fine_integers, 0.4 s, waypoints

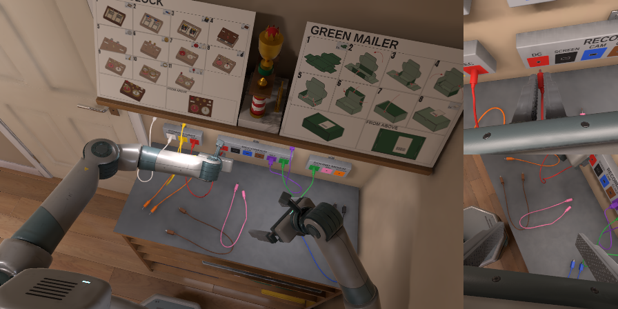R 461 -324 341, 27 43 -86, 85 -53 0, 128. L 764 -106 140, 68 -1 -73, -1 -100 0, 11. Base. Camera 81 -250 1285, 52 8 -85, 21 -98 4
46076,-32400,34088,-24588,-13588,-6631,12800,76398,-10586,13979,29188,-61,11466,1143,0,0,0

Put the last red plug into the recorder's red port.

46088,-32410,34082,-24588,-13588,-6632,12800,77851,-10677,13979,29171,-60,11514,20,10,4,2
